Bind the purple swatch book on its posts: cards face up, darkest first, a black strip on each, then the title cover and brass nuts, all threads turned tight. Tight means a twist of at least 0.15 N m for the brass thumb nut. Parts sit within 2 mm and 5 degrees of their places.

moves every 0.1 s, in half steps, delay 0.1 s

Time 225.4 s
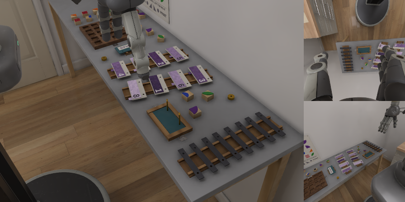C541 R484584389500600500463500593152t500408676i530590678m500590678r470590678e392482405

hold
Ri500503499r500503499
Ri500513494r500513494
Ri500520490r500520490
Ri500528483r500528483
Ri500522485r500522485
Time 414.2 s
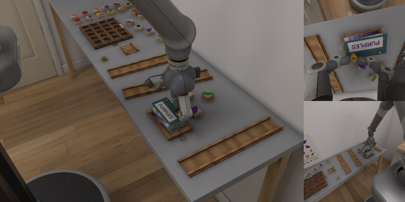C541 R514663421500600500494500600016t500477659i530626655m500517661r470626656e449519414

R503502499500606500500
R501502498500606500500
R501502498500604500500
R501502498500604500500
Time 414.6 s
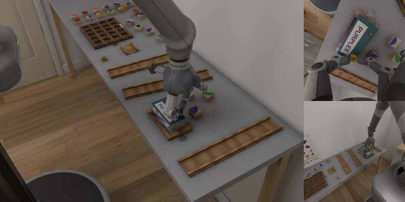C541 R514663421500600500568500573016t500477659i530626655m500517661r470626656e450519423

R499502497500604500500
R499502497500606500500
R499502497500606500500
R499502497500604500500
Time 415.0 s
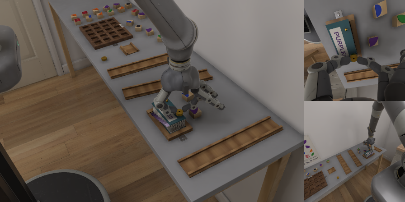C541 R514663420500600500600500501016t500477659i530626655m500517661r470626656e450520432

R498502496500604500500
R497502498500604500500
R497502498500604500500e497516554
R497502501498604499500
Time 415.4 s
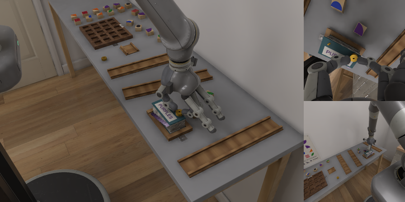C541 R514663420500600501570500428016t500477659i530626655m500517661r470626656e450522442

R497502501497604501500
R497502501500604500500
R497502501500604500500
R497502501500606500500
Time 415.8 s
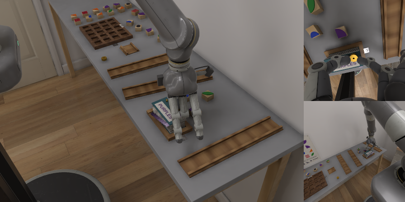C541 R514663420500600500496500400016t500477659i530626655m500517661r470626656e449527453

R497502501500604500500
R496502502500604500500
R498502503500604500500
R498502503499604502500
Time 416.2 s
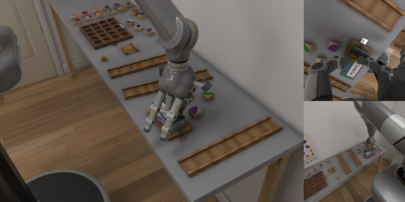C541 R513663420500600500425501434016t500477659i530626655m500517661r470626656e448533463

R498502503499604502500
R500502504500606500500
R500502504500606500500
R500502504500604500500
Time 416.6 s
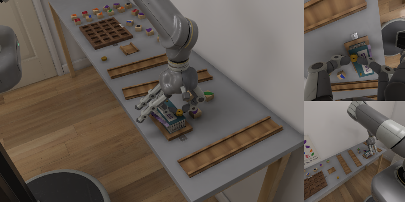C541 R513663420500600500400500509016t500477659i530626655m500517661r470626656e447542472

R501502503500604500500
R501502503500598500500
R501500503500560500500
hold
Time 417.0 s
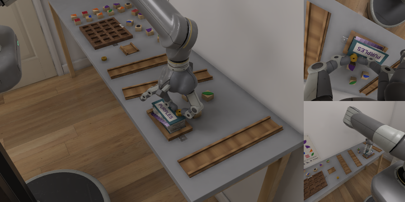C541 R513663421500600500434500576016t500477659i530626655m500517661r470626656e446550478

hold
hold
R499502502499502502500t500508496i500500501m500488494
R499502502499506502500t500501500i500501500m500499500
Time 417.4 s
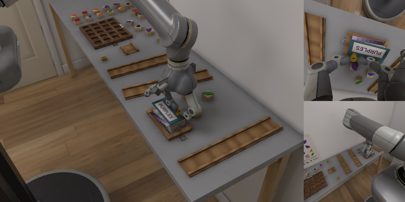C541 R513663421500600500436500576016t500477659i530626655m500517661r470626656e446551479

R499502502500500500500t500498500i500499500m500501500
R498502499500486500500t500497500m500503500
R498500499500448500500t500496500m500505500
R499500497500410500500t500494500i500501500m500509500
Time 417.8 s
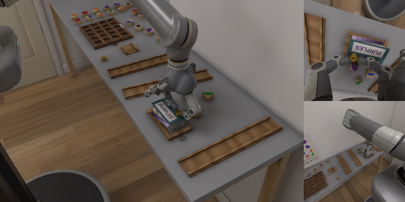C541 R513663421500600500430500572020t500475659i530625656m500518661r470626656e446548477

R498500495500394500500t500497499i500501500m500506499r500499501
R500498496500392500500t500499499
R501498498500392500500
R500500500500390500500
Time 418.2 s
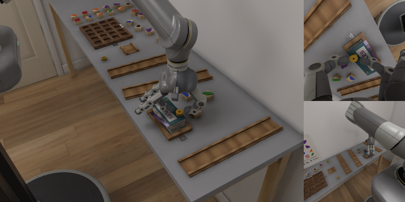C541 R513663420500600500401500489029t500472658i530625656m500525660r470625656e447539469

R500500500500388500500
R501498498500388500500
R501498498500388500500
R501500498499388502500
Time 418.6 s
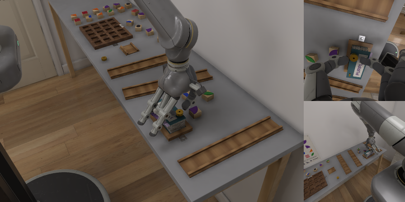C541 R513663420500600500444500417029t500472658i530625656m500525660r470625656e449530459

R501500498500388500500
R502500501500388500500
R500498500500388500500
R500498500502388501500
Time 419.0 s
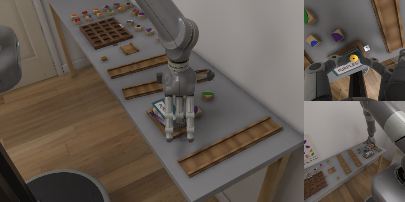C541 R514663420500600500517500401029t500472658i530625656m500525660r470625656e449524448

R500500500502388501500
R502500501500388500500
R501500503500388500500
R501500503500388500500
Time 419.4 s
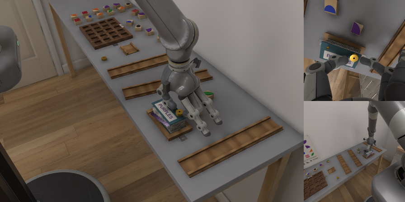C541 R514663420500600500591500459029t500472658i530625656m500525660r470625656e450520436

R500500500500390500500
R500500500500390500500
R499500502499388502500
R499500502499388502500e501498462
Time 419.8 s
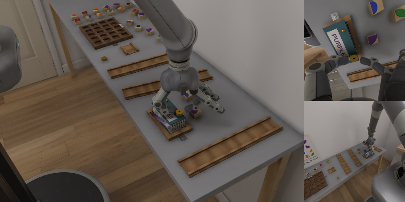C541 R514663420500600500595500532029t500472658i530625656m500525660r470625656e450519426

R500500500502388501500
R498500499502388501500
R498500499500388500500
R497500501500388500500
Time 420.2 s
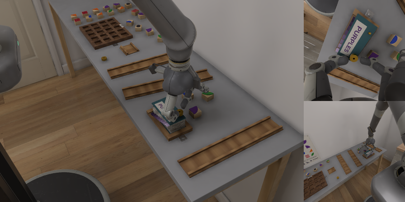C541 R514663420500600500526500597029t500472658i530625656m500525660r470625656e450519416

R497500501500388500500
R498500499500390500500
R498500499500390500500
R498500499500388500500
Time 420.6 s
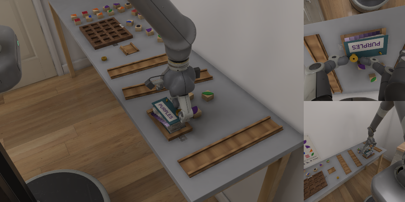C541 R513663420500600500453500588029t500472658i530625656m500525660r470625656e449520407

R498500499500388500500e500510463
R500500500502392501500
R500500500500426500500
R501500498500472500500
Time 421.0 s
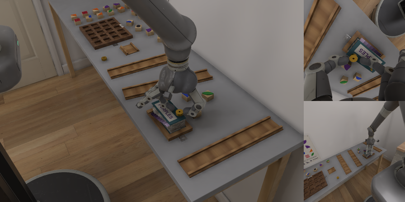C541 R513663420500600500403500526029t500472658i530625656m500525660r470625656e449522399

hold
hold
R500500500500492500500t500504500m500497500
R500500500500482500500t500507500m500495500
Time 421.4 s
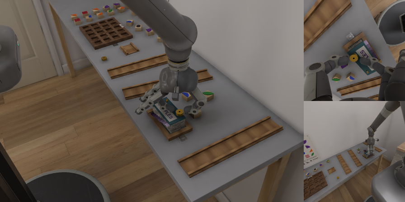C541 R513663420500600500402500519029t500472658i530625656m500525660r470625656e449522399

R498500499500482500500t500506500m500495500
R498500499500486500500m500495500
R499500502500496500500t500498500m500495500
R499500502500506500500m500495500
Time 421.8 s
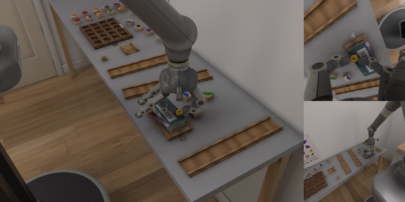C541 R513663420500600500400500507019t500477658i530625656m500519660r470625656e449522398

Rm500495500
Rt500500499m500499500
R500500500500502500500t500504498i500497502m500494497r500498502
Rt500509496i500493506m500487492r500495504
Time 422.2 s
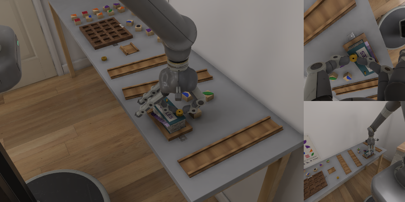C541 R513663420500600500401500510017t500476658i530625656m500516661r470625656e449522398

Rt500513493i500493506m500480487r500492507
Rt500514493i500503497m500478486r500503497
Rt500514493i500506495
Rr500504496
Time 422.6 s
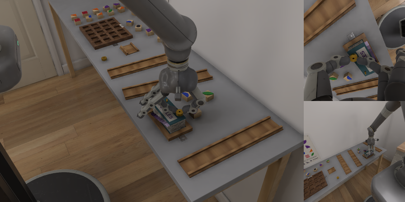C541 R513663420500600500401500511016t500477658i530621660m500516661r470622659e449522398

Rr500505496
Ri500501499
hold
hold
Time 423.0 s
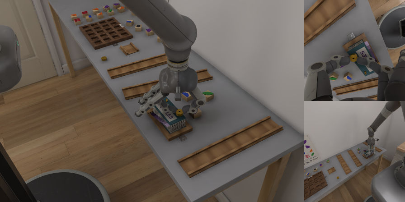C541 R513663420500600500401500511016t500477658i530626656m500516661r470626656e448522398

hold
hold
hold
R502500501500544500500
R501500503500588500500
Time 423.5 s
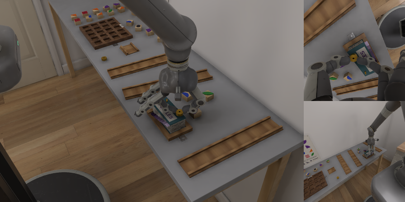C541 R513663420500600500403500524016t500477658i530626655m500516661r470627655e449522399

R501500503500602500500
R501500503500604500500
R501500503500604500500
R502500501500604500500
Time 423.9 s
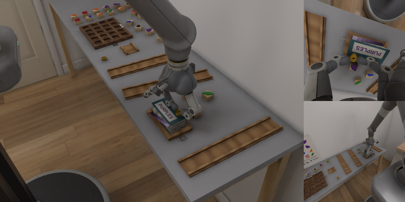C541 R513663421501600500449500586016t500477658i530626655m500516661r470627655e449520408

R502500501500602500500
R503500499500602500500
R503500499502604501500
R503500499500604500500e502500545
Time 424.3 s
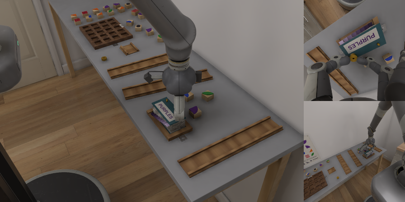C541 R514663421500600500527500596016t500477658i530626655m500516661r470627655e450519416

R501500498500602500500
R501500498500602500500
R501500498500602500500
R499500497500602500500
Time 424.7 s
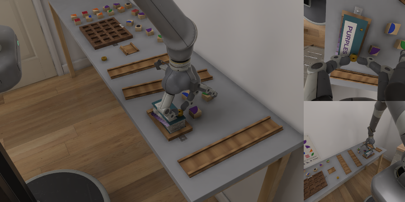C541 R514663420500600500587500549016t500477658i530626655m500516661r470627655e450519425

R499500497500604500500
R499500497498602499500
R499500497498602499500
R498500499500602500500
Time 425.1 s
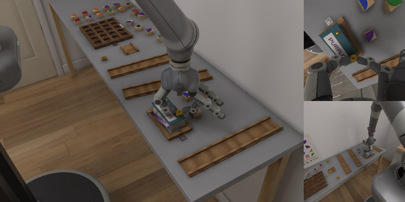C541 R514663420500600500596500472016t500477658i530626655m500516661r470627655e450520435

R498500499500602500500
R498500499498602499500
R497500498498604499500e497516554
R496500500500604500500
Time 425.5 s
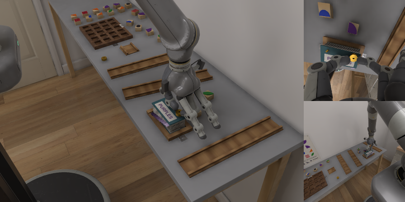C541 R514663419500600500546500411016t500477658i530626655m500517661r470627655e450523445

R497502501500602500500
R497502501498602499500
R497500501498602499500
R496500502500602500500
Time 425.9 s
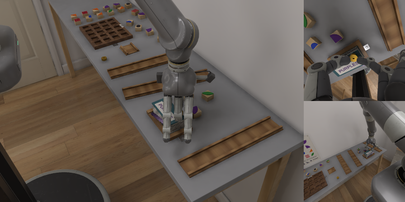C541 R513663419500600500469500405016t500477658i530626655m500517661r470627655e449528455

R496500502500602500500
R496502502499602502500
R498500503499602502500
R498500503500602500500
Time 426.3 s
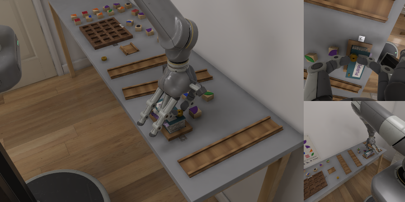C541 R513663420500600500411500455016t500477658i530626655m500517661r470627655e448535465

R498502503500604500500
R498502503499604502500
R500500504499602502500
R501500503500602500500
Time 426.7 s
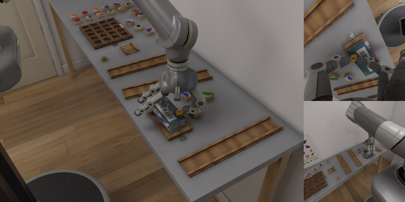C541 R513663420500600500405500533016t500477658i530626655m500516661r470627655e447544474

R501500503500604500500
R501500503500596500500
R501500503500558500500
R500500500500518500500
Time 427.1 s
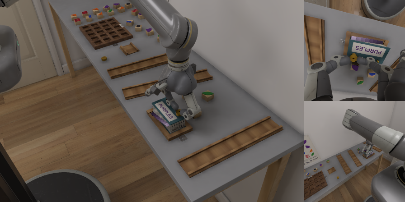C541 R513663421500600500445500583016t500477658i530626655m500516661r470627655e446552479

R500500500500502500500
hold
hold
R499500502500502500500t500510495m500483490r500500501
R499500502500506500500t500504498m500494497
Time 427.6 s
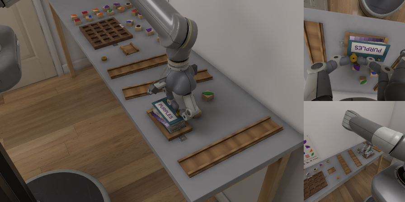C541 R513663421501600500446501584016t500477658i530626655m500516661r470627654e446552480

R500500500502502501500t500499500m500501500
R500500500502488501500t500498500m500502500r500500499
R498500499500448500500t500496500m500504500r500502498
R499500497500410500500t500495500m500505500r500501498
